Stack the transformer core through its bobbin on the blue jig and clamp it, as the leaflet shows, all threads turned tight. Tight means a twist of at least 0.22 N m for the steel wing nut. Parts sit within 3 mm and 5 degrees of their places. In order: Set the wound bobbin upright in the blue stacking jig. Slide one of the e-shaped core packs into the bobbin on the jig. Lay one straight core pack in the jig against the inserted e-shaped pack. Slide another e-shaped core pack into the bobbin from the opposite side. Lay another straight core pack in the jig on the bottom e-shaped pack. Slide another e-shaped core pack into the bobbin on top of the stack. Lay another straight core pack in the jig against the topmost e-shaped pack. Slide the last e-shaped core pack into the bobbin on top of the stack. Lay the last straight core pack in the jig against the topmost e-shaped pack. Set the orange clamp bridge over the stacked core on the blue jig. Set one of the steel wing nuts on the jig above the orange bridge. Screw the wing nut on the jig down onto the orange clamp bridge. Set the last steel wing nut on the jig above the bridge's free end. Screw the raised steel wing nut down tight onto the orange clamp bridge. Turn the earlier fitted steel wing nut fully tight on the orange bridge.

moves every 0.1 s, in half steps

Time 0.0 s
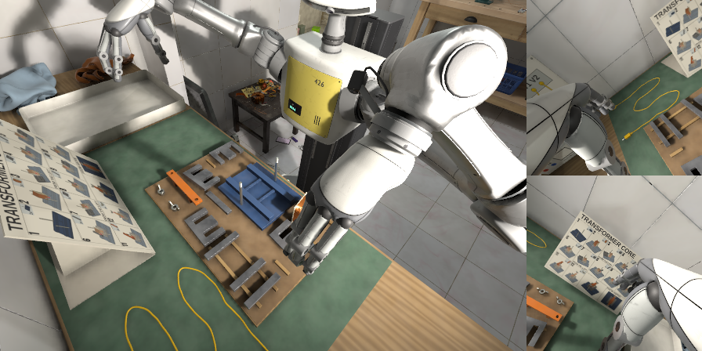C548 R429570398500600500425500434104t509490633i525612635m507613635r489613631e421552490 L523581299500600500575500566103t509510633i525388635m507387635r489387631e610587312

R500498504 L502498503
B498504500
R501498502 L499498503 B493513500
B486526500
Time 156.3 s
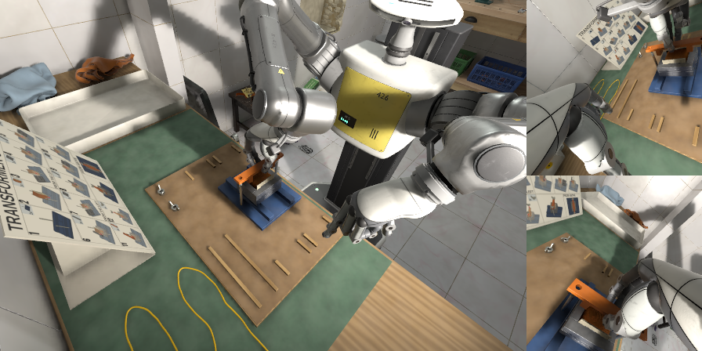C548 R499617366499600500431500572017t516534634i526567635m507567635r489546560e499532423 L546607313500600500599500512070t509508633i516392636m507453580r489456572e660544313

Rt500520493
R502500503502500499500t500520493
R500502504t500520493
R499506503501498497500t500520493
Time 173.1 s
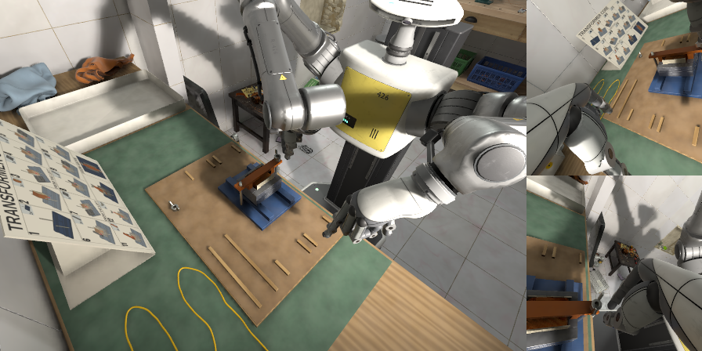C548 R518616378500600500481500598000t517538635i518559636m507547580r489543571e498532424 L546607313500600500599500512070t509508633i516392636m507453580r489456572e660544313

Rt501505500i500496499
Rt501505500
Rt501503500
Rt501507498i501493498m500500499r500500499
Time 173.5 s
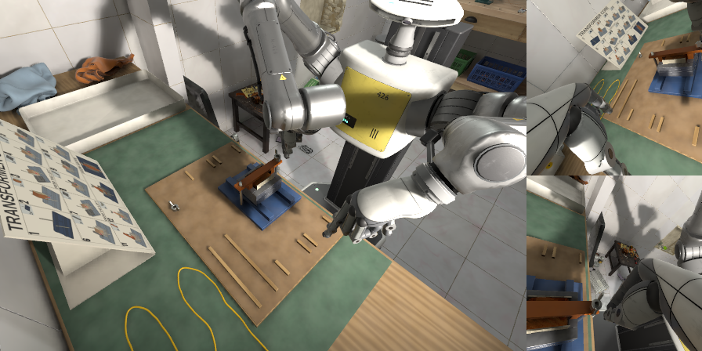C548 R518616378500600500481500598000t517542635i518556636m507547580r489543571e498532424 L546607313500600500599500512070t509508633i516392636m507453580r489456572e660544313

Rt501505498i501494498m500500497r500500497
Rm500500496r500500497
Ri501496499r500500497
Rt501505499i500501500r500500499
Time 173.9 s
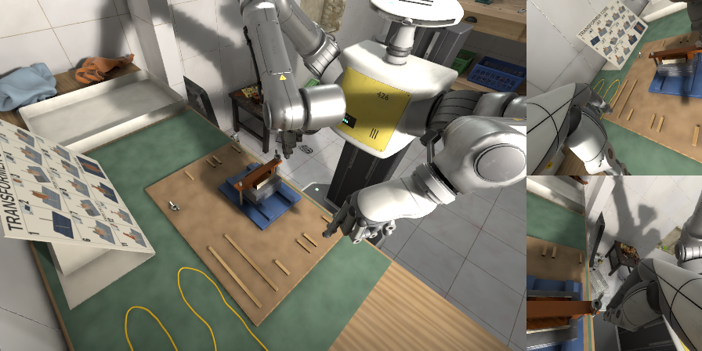C548 R518616378500600500481500598000t517541635i518553635m507547577r489544568e498532424 L546607313500600500599500512070t509508633i516392636m507453580r489456572e660544313

Rt501505499m500500501r500500501
hold
Rt501504499i500501500m500500502r500500502
Rt501503499
Rm500500502r500500501
R498498494r500500501
R492498477t501504499
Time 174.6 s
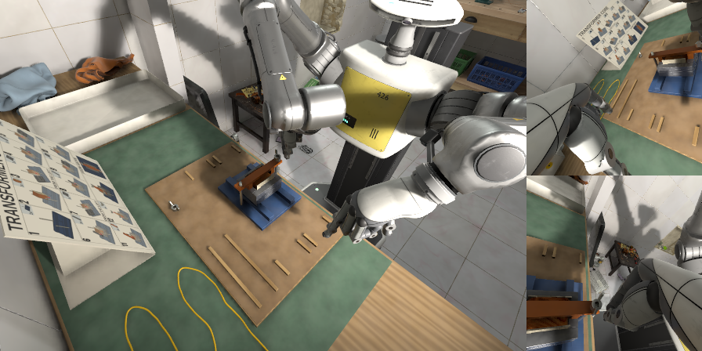C548 R517616378500600500481500598000t517541635i519554635m507547579r489543570e498532424 L546607313500600500599500512070t509508633i516392636m507453580r489456572e660544313

R484500467e508514476
R470500472e504512483
R460498490
R455498512
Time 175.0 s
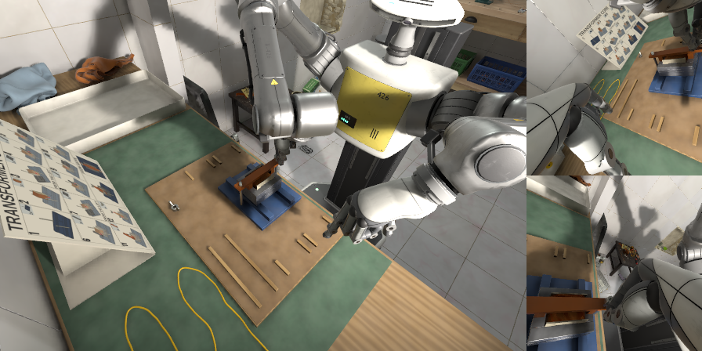C548 R512616372500600501481499598000t517541635i518554635m507547580r489543571e498534421 L547607313499600500599500512070t509508633i516392636m507453580r489456572e660544313

R459500533
R474500549t501504499
R498498556i500503501
R520498551
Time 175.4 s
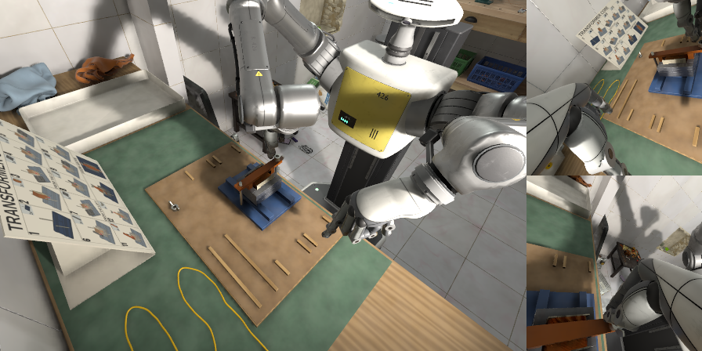C548 R507616380500600500481500598000t517540635i519553635m507547580r489543571e493533429 L546607313500600500599500512070t509508633i516392636m507453580r489456572e660544313

R536498534t501504499
R544498513t501507498i500498499m500500499r500500499
R546498490t502513495i501491496m500500497r500500498e523498473
R536500468t503513496i502489496m500500496r500500497e529504460
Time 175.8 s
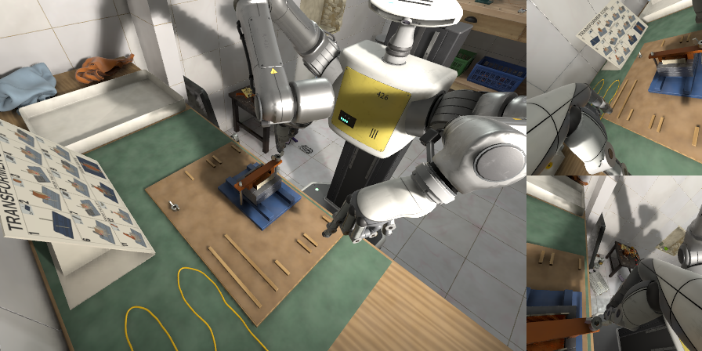C548 R515616383499600500481500598000t517543634i518554635m507547578r489544570e495531428 L546607313500600500599500512070t509508633i516392636m507453580r489456572e660544313

R521500454t502509498i501494498r500500497
R500500451t502511497i501492497m500500497r500501497
R479500459t501505499i499498500m500500499r500501499
R462500477t500502499i499502500m500500502r500500502
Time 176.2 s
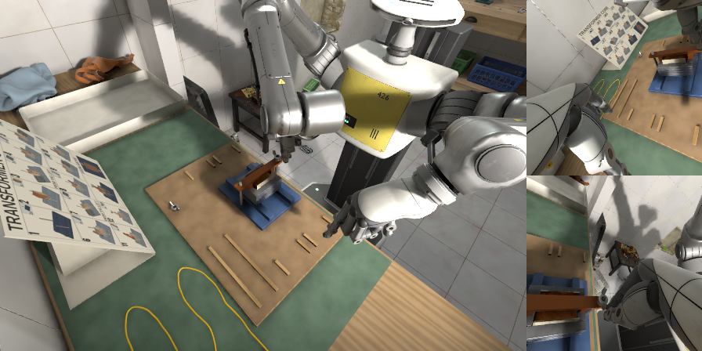C548 R516616373500600501481499598000t517542635i519554635m507547575r489544566e499534421 L547607313500600500599500512070t509508633i516392636m507453580r489456572e660544313

R454500498
R456500521t501505498i500498499m500500503
R465500539t501509498i501495499r500500501
R484500553t502512497i501495498m499500500
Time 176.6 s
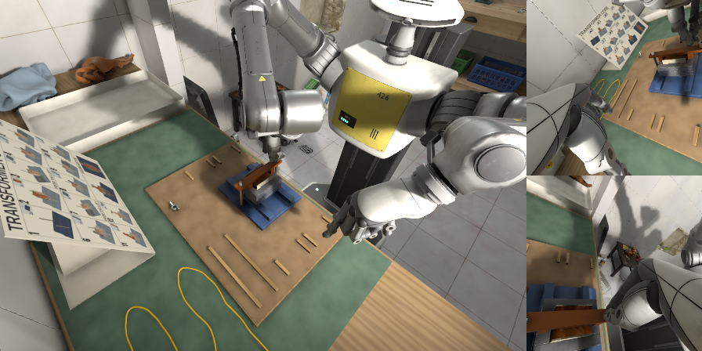C548 R507617375500600500481500598000t517540635i518552635m507547578r489544569e494534425 L546607313500600500599500512070t509508633i516392636m507453580r489456572e660544313

R504498554t502512497i501496499m500500498r500500499e490482532
R526498545t503525490i504479490m500500497r500500497e501482521
R540498527t502521492i503482492m500500497
R545498504t503523491i504480491m500500497r500500497
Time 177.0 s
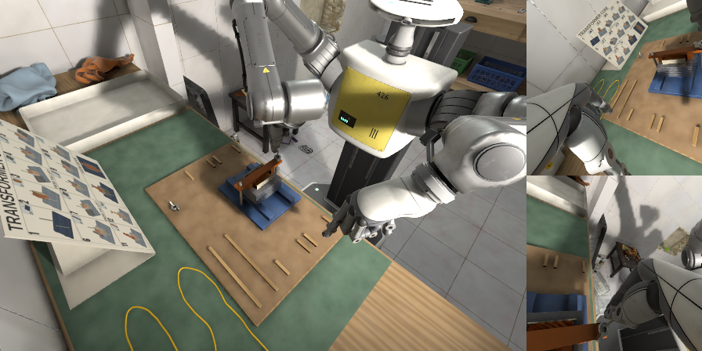C548 R511617384499600500481500598000t518545634i518553635m507547575r489544567e494531430 L546607313500600500599500512070t509508633i516392636m507453580r489456572e660544313

R542498480t503522491i504480491m500500497r500500497
R530500462t502518493i503483493m500500497r500501497
R512500452t501514495i503484494m500500497r500501497
R492500453t502515495m500501498
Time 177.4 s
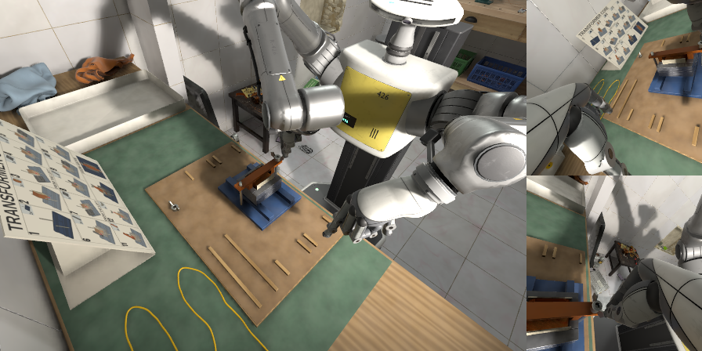C548 R517616377499600500481499598000t518546634i519556636m507547571r489545563e498533423 L547607313500600500599500512070t509508633i516392636m507453580r489456572e660544313

R473500465t502512496i501486495m500501498r500501498
R457500485t500501499i499499500r500501499
R454500506t500500499i499501500m500499503r500499503e486502511
R459500528t501506498i501497499m500499506r500498506e483494525
